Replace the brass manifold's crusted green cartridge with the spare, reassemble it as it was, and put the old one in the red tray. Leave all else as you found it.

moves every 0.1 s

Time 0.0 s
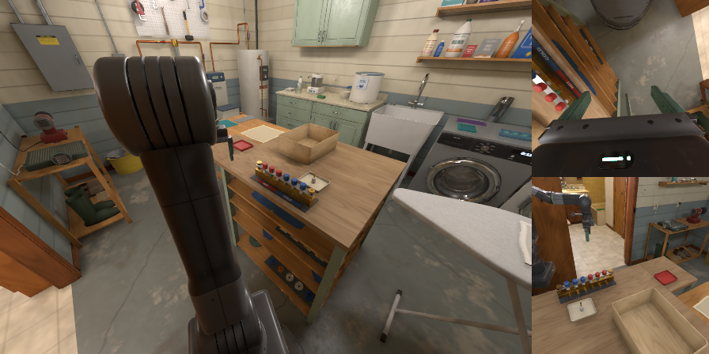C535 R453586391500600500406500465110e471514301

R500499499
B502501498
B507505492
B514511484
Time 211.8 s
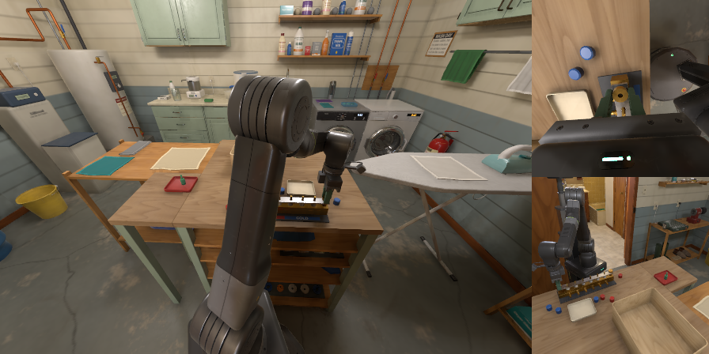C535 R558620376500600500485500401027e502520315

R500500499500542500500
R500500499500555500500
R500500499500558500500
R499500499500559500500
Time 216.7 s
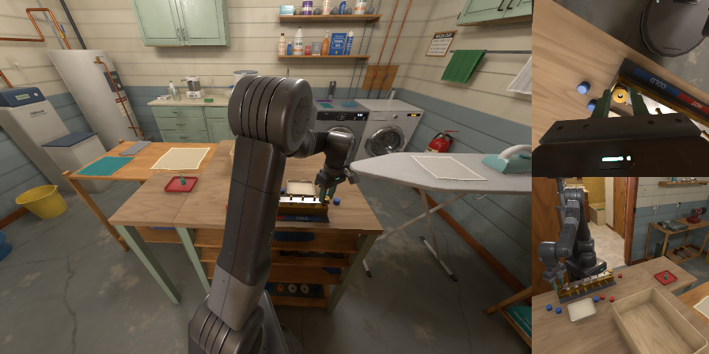C535 R559620376500600500420500440035e502520315

R499499499500441501500
R499500500500442500500
R499500500500442500500
R499499499500442500500
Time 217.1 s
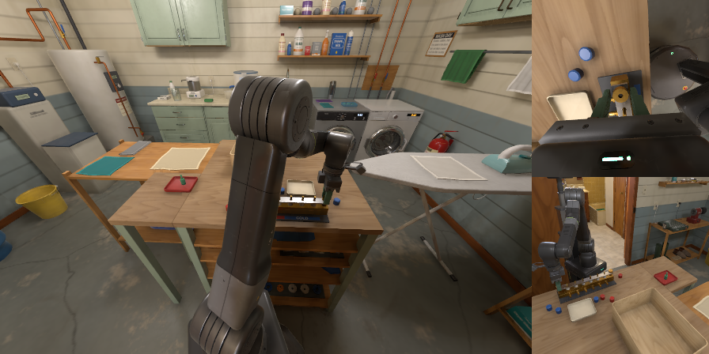C535 R558620376500600499486499401035e502520316

R500499499501442500500
R499499499501442500500
R499499499500449500465
R499499500500471500500
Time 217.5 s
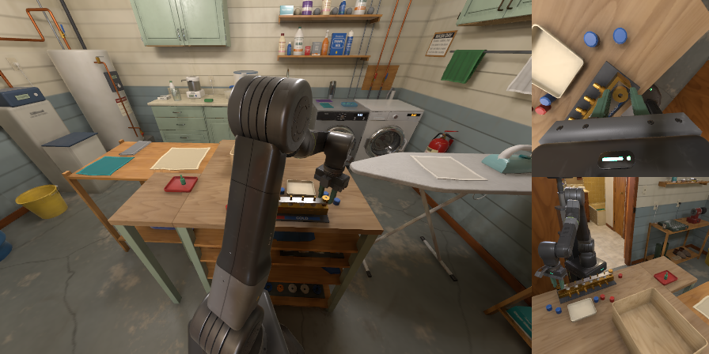C535 R558620376500600500569500428035e502520315

R500500500500491500500
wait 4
R499499499
hold
hold
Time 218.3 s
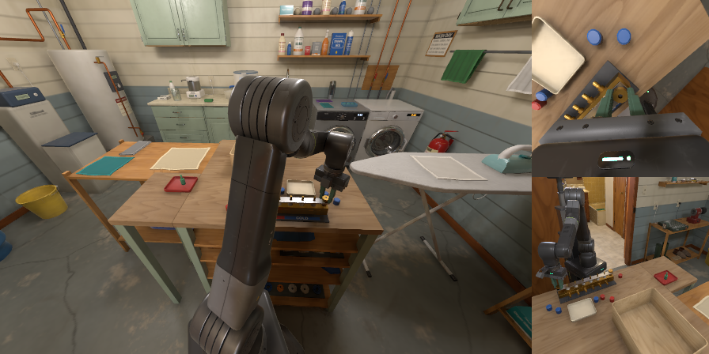C535 R559620376500600500571500430025e502520315

R499499499500523500500
R499499499500547500500
R499499499500554500500
R499499499500554500500
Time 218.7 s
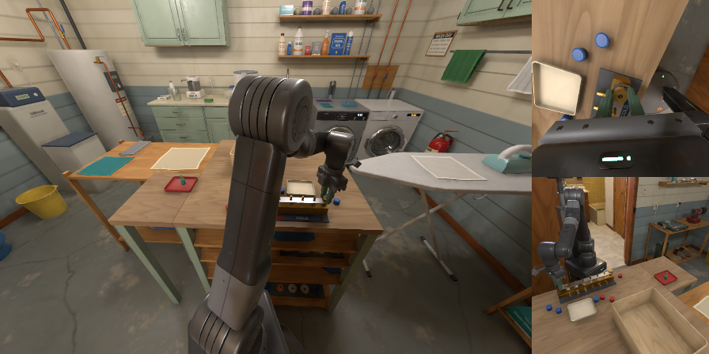C535 R559620376500600500533500406025e502520315

R499499499500554500500
R499499499500554499500
R499499499500554499500
R499499500500554500500
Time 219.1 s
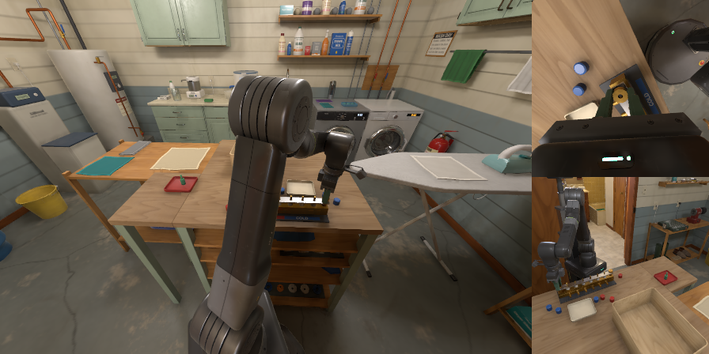C535 R559620376500600500453500412025e502520315

R499499500500554500500
R499499500500555499500
R499499500500555499500
R499499500500554500500
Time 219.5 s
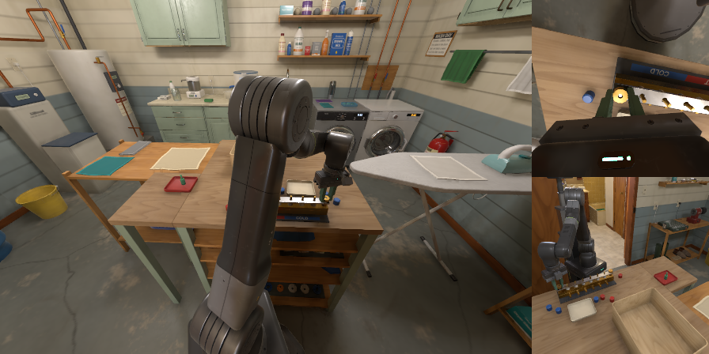C535 R558620376500600500401500487025e502520315

R499499500500554500500
R499499500500554499500
R499499500500554499500
R499498500500554500500
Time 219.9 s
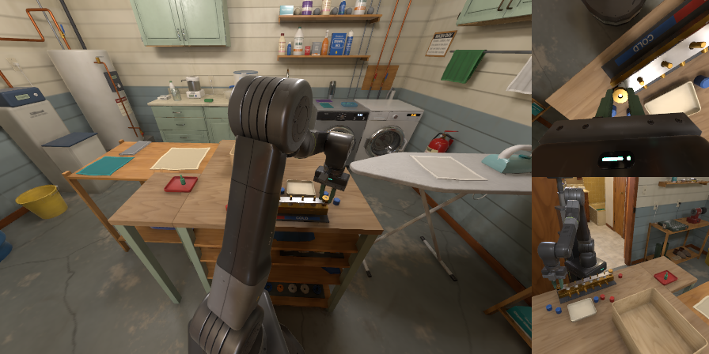C535 R558620376500600500423500564025e502520315

R499498500500555500500
R499498500500555500500
R499498499499554500500
R499498499499552500500
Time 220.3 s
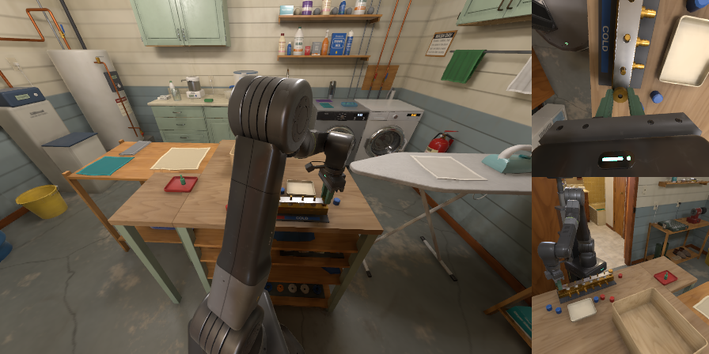C535 R558620376500600500496500600025e502520315

R499498499499544500500
R499498499500536500500
R499498499500532500500
R499498499499531500500
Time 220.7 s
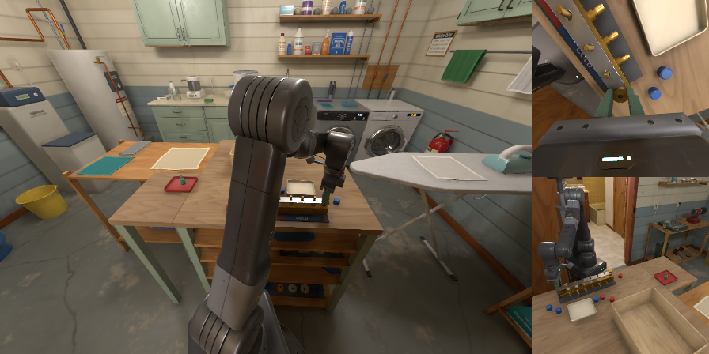C535 R558621376500600500553500585025e502520315

R499498499499531500500
R499498499500531500500
R499498499500531500500
R499498499500531500500
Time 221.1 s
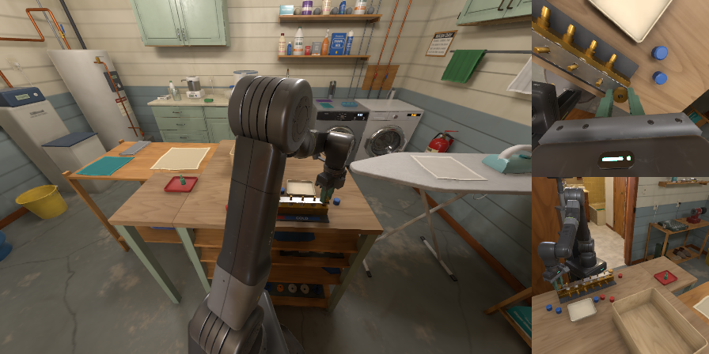C535 R558621376500600500581500558025e502520315

R499499499500491500500
hold
hold
hold
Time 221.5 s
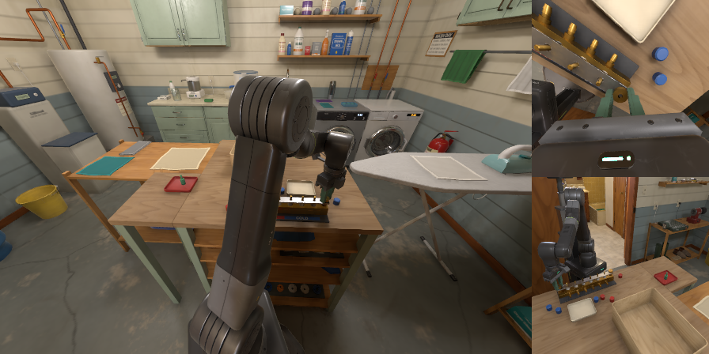C535 R558620376500600500580500560025e502520315

hold
R499500499500500500514
hold
hold
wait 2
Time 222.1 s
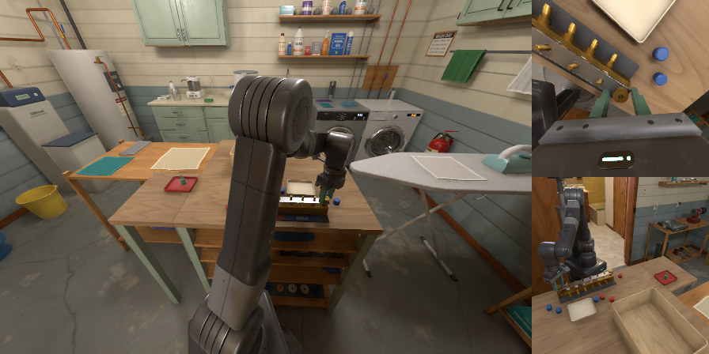C535 R558621376500600500580500560039e502520315

hold
R500493499
R499480499
R505473504500496500503
R520480515500485500500
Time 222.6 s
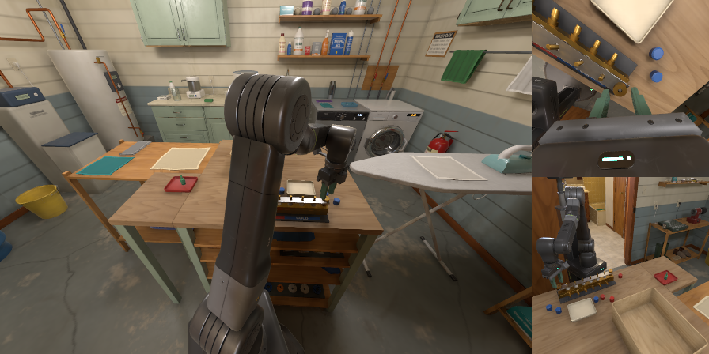C535 R559615376500600500579500561039e501519314

R533491524500475500500
R537500527500472500500
R533511523500472500500
R522527516501472500500
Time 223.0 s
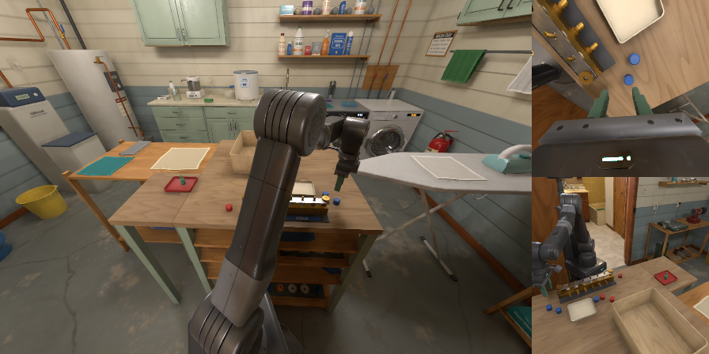C535 R574614387499600499548501588042e512527325

R511536508501471500500
R504534502501471499500
R500525500500476499500
R499511499500488499500
